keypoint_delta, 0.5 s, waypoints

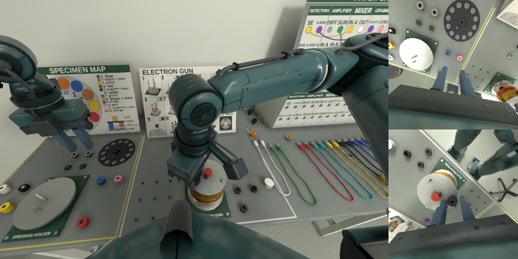R 1 308 165, 0 100 0, -51 0 -86, 31. L -299 274 237, 0 100 0, 97 0 24, 29. Base. Camera 464, 0 68 74, 100 0 0

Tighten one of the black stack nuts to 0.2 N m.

R500501500490499470511499531 L500500500
